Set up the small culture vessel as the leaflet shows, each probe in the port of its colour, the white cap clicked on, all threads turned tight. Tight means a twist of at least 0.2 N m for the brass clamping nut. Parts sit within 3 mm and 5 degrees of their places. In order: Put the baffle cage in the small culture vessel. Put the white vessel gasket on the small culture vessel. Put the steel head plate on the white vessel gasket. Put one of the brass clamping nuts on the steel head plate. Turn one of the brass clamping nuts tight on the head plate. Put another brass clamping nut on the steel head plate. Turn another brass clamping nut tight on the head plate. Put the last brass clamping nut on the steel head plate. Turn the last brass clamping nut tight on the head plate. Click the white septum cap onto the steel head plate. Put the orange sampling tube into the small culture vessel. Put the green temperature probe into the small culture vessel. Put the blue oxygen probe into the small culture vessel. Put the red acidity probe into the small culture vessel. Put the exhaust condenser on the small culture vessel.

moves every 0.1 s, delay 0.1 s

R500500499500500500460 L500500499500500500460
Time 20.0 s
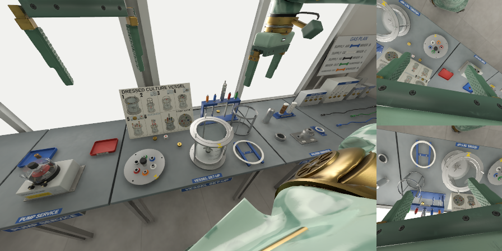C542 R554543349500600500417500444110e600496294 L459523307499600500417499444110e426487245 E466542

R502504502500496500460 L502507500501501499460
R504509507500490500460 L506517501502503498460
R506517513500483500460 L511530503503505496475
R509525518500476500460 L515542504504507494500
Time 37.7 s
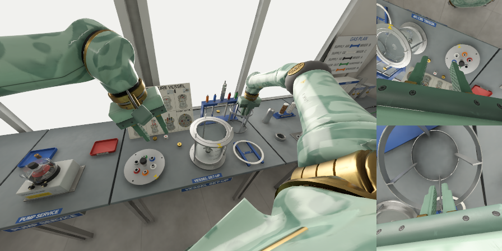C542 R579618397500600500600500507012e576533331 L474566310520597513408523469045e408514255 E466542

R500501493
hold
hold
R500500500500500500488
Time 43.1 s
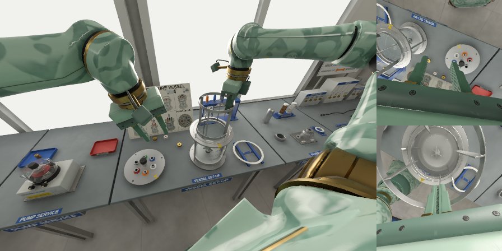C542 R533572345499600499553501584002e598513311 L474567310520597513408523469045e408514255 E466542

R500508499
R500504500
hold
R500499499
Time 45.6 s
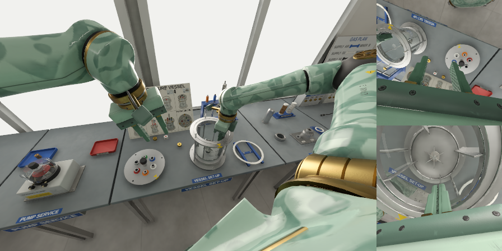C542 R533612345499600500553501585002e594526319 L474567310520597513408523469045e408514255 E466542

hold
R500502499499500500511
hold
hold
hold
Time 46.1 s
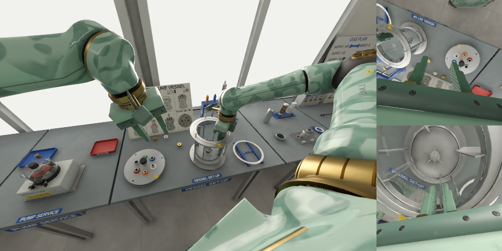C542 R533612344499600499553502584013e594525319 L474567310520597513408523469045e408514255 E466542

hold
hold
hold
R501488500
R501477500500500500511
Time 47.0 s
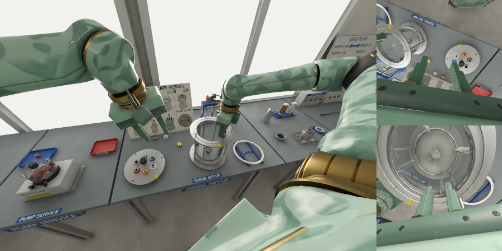C542 R533598344498600499553502585024e598523315 L474566310520597513408523469045e408514255 E466542

R504466496500503500500
R509466493500507500500
R515483490500510499500
R519503488499513499500e519534489
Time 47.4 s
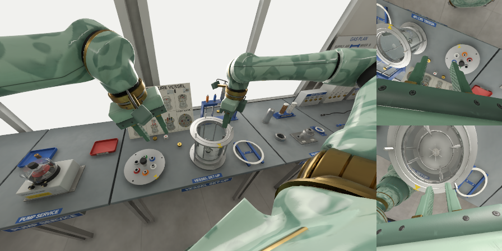C542 R535585343498600500557502582024e601522312 L474566310520597513408523469045e408514255 E466542

R519512486498514499500e517565491
R520517484499515499500e508589490
R525523482500519499500e507582477
R532528481500523499500e512555463
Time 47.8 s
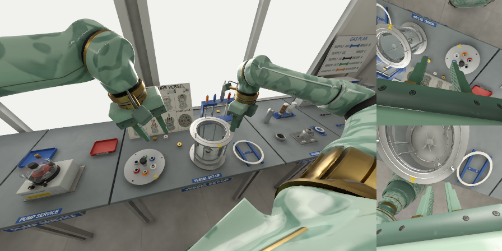C542 R544590336498600499575502566024e608558304 L474566310520597513408523469045e408514255 E466542

R537530481500526499500e516534455
R541532483499529498500e515527451
R542534490499530498500e509526452
R542535497500529498500e505521456
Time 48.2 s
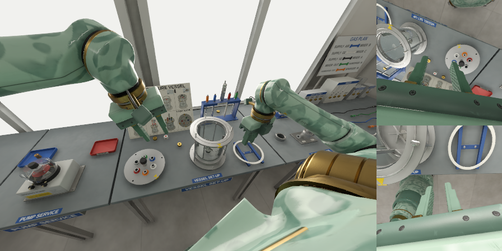C542 R558601330498600500593502536024e613570288 L474566310520597513408523469045e408514255 E466542

R542535503500529498500
R541533509500529498500
R540532516500528499500
R539532519500527499500
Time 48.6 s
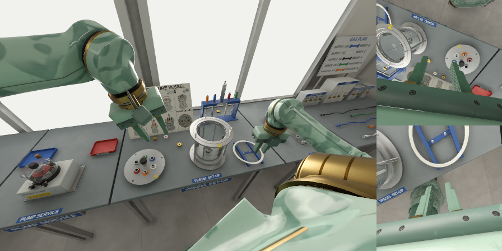C542 R576616332499600500600501493024e613580273 L474567310520597513408523469045e408514255 E466542

R537530519500526499500e485522499
R533526518500523499500e485520503
R525520513500517498500
R517514508501512498500
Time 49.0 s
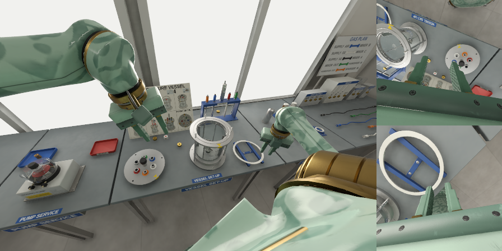C542 R591629341499600499590501456024e607589272 L474566310520597513408523469045e408514255 E466542

R509507503501506499500
hold
hold
R500501500
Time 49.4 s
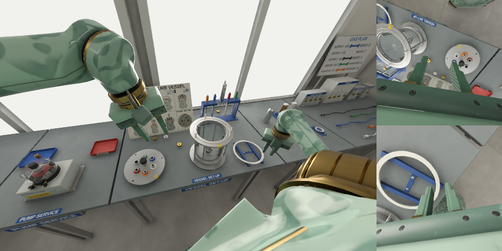C542 R596633343500600500585500447024e605591273 L474566310520597513408523469045e408514255 E466542

R500507501
R499514501
R498519501
R498521501
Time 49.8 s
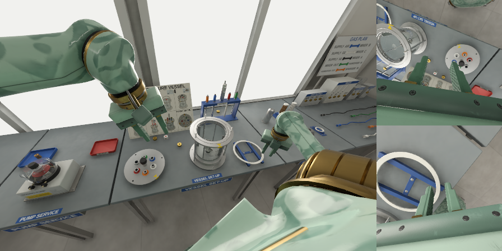C542 R596636343500600500585500447024e603593273 L474566310520597513408523469045e408514255 E466542

R499518501e488512499
R500513500e490510499
R500507499
R500502499
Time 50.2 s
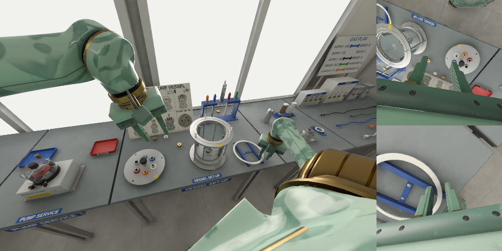C542 R595644344500600500585500447024e599598272 L474566310520597513408523469045e408514255 E466542

hold
R500499500500500500476
hold
hold
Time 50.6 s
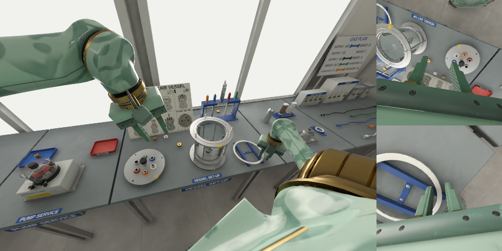C542 R595645344500600500585500447010e598598272 L474566310520597513408523469045e408514255 E466542

hold
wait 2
R500488500
R500474500
R500461500
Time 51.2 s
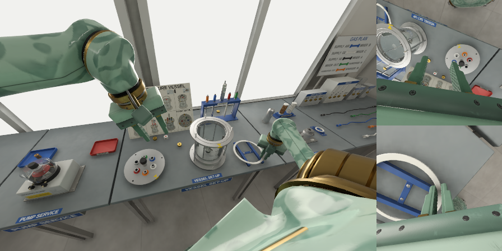C542 R595642344500600500585500447010e600597272 L474566310520597513408523469045e408514255 E466542

R500451500
R500446500
R500445500e524461509
R498444500e520460510
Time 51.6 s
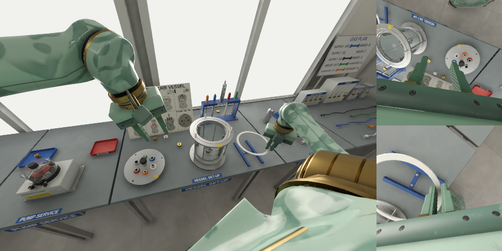C542 R595623344501600500585500447010e610584275 L474566310520597513408523469045e408514255 E466542

R496444501500499500500
R489446503500496500500
R479450504500492501500
R467460507499486501500
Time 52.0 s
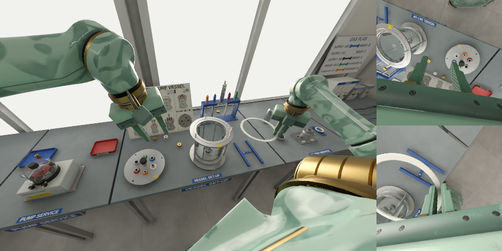C542 R592596345501600501587500451010e618562282 L474567310520597513408523469045e408514255 E466542

R457471510499481500500
R451485511500478500500
R448498511500477501500
R447505512501477501500
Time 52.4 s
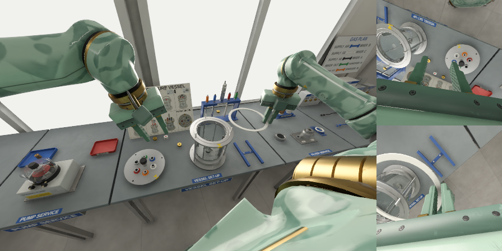C542 R575586348501600499597499475010e616553293 L474567310520597513408523469045e408514255 E466542

R448509512501477501500
R449511511501477501500
R453510511501479501500
R464508508501484501500
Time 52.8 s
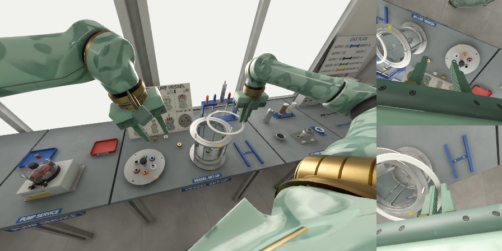C542 R552590353501600499600499510010e607541308 L474567310520597513408523469045e408514255 E466542

R476505506501489502500
R488502503
R497500501500498501500
hold
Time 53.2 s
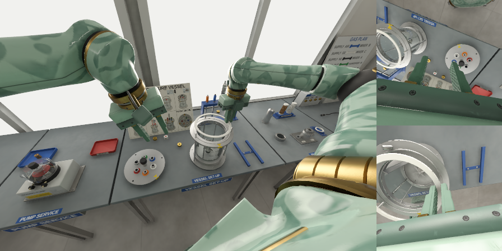C542 R541592356500600500596500527010e600533315 L474567310520597513408523469045e408514255 E466542

hold
R500506500501501500500
R500512501502501501500
R501515501501500501500
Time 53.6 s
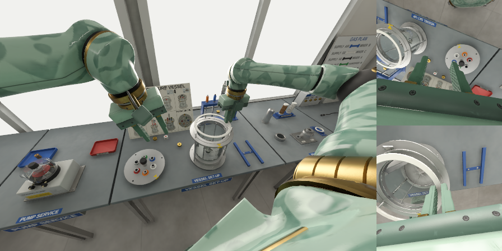C542 R541593356500600500596500527010e600533315 L474567310520597513408523469045e408514255 E466542

R501515500
R500512499
R500507499
R500503499
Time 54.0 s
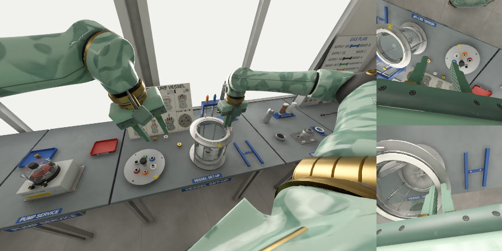C542 R541600356499600501596500527010e600534315 L474567310520597513408523469045e408514255 E466542

hold
hold
R500502500500500500510
R500502500500500500508
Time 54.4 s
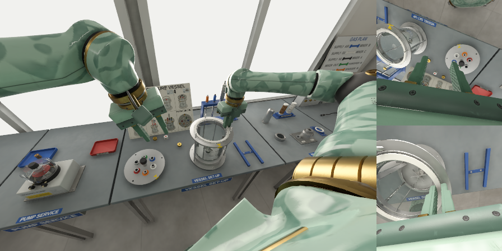C542 R541600356500600501596500527011e600534316 L474567310520597513408523469045e408514255 E466542

hold
hold
hold
hold
R501490500
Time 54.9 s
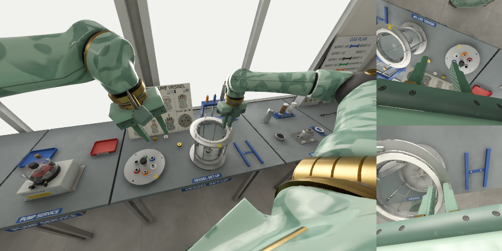C542 R540600356500600501596500527018e600534316 L474567310520597513408523469045e408514255 E466542

R501478499
R500471499
R500468499e501497499
R499464499e499495500
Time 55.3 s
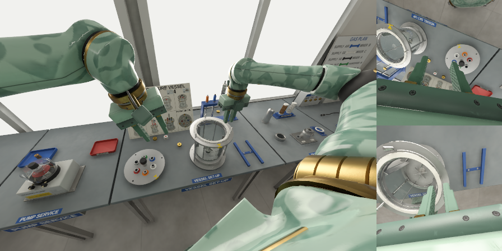C542 R541591356499600501596500527018e601533315 L474567310520597513408523469045e408514255 E466542

R500462499
R500467500
R500476499
R500487499
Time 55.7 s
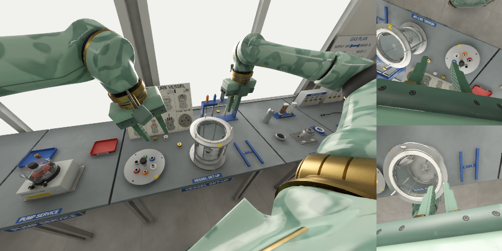C542 R541576356499600501596500527018e600530315 L474566310520597513408523469045e408514255 E466542

R500496500
hold
hold
hold
B500498501
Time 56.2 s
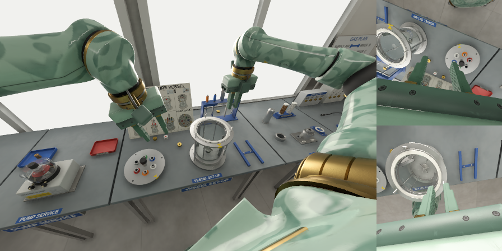C542 R541574356500600501596500527018e600529315 L474566310520597513408523469045e408514255 E466542

B499493503
B499487506
B498482508
B498478510
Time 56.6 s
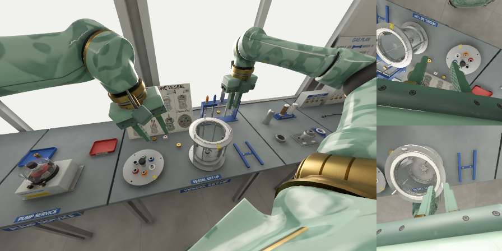C542 R541574356500600501596500527018e600529314 L474566310520597514408523469045e407514255 E466542

B498474512
B498469513
B497465515
B497462517
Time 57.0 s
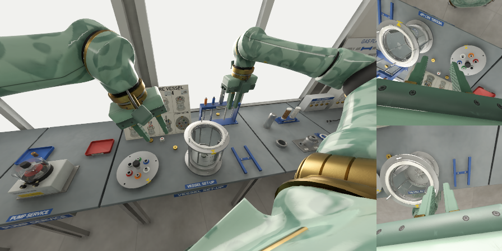C542 R541574356500600501596500527018e600529315 L474566310520597513408523469045e408514255 E466542

B497460518
B497457519
B497455520
B497454521
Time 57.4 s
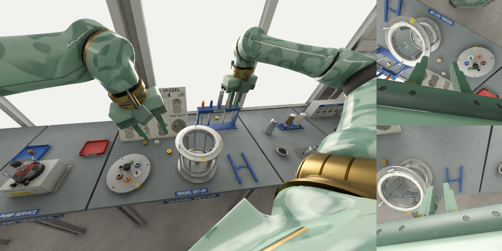C542 R541574356500600501596500527018e599529313 L474566310520597513408523469045e406514255 E466542

B496453521
B496453521
B497453520
B497454520
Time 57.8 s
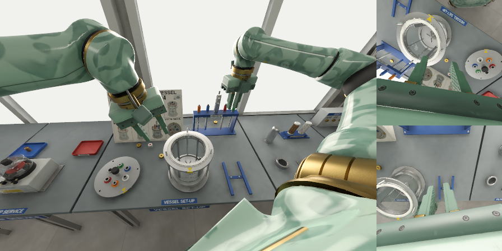C542 R541574356500600501596500527018e598529313 L474566310520597513408523469045e406514254 E466542

B496456520
B496458519
B497460517
B498463516
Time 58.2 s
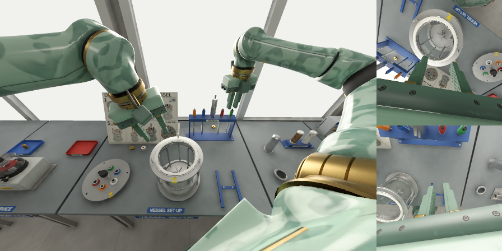C542 R541574356500600501596500527018e600529315 L474566310520597513408523469045e408514255 E466542

B498467515
B497471513
B498475511
B498479509
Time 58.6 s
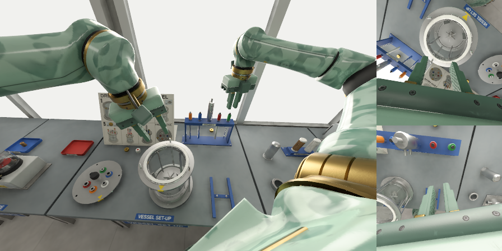C542 R541574356500600501596500527018e599529313 L474566310520597513408523469045e407514254 E466542

B498484507
B499490505
B500495502
hold
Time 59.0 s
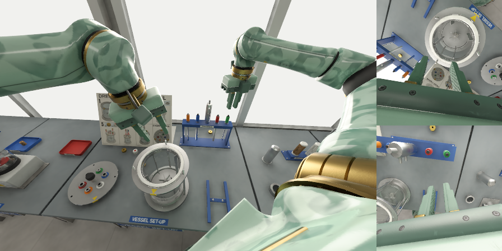C542 R541574356499600501596500527018e599529314 L474566310520597513408523469045e407514255 E466542

hold
hold
hold
R499499498500506501500 L491506499499499500505
R498498496499514501500 L481513499499498501500
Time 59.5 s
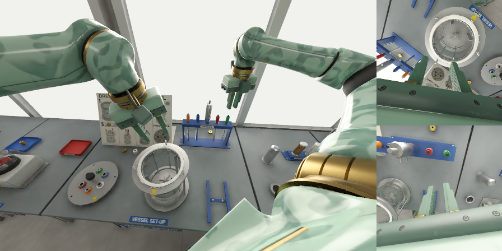C542 R541574356500600501596500527018e600529315 L474566310520597513408523469045e408514255 E466542

R497497493498521501500 L470520500498496502500
R496496492498526502500 L462525500497495502500
R495497491498529503500 L459528499497495502500
R496497491497531502500 L457528500497495502500
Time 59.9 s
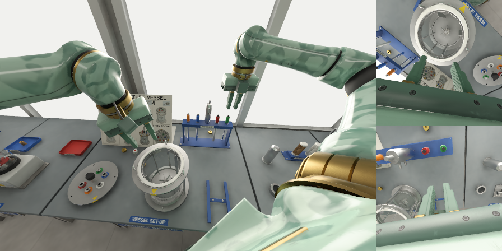C542 R539573353497600499600503497018e601528314 L462575310517598511409520463050e401518252 E466542

R496496491496531502500 L456528500497494503500
R495496491496531502500 L456529500498494503500
R496496491496531501500 L457529499498495503500
R496496491496531501500e501501499 L457528499497495503500
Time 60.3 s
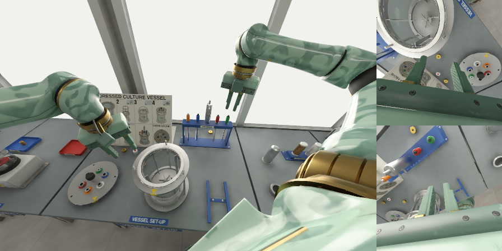C542 R537571350493600497587504451018e601527313 L442588310513599508412515455050e393525247 E466542

R495496491496531501500e502503499 L457529500497494503500
R496497492495530501500 L457529501498494503500
R496497491495530501500 L457528500498495503500
R495496491495531500500 L457528500498495503500
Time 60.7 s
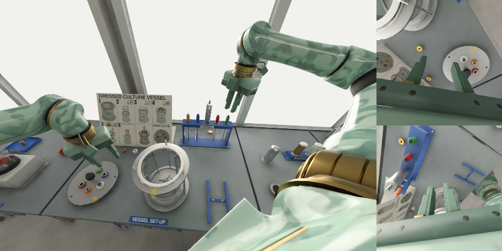C542 R535570345489599494550500413018e602528312 L420603311508600505416509446050e387533242 E466542

R496496491494531500500 L457529500498494503500
R496496491494531500500 L457529500498494503500
R496496491494530500500 L459527500498495504500
R496496491493530500500 L462524500499495503500
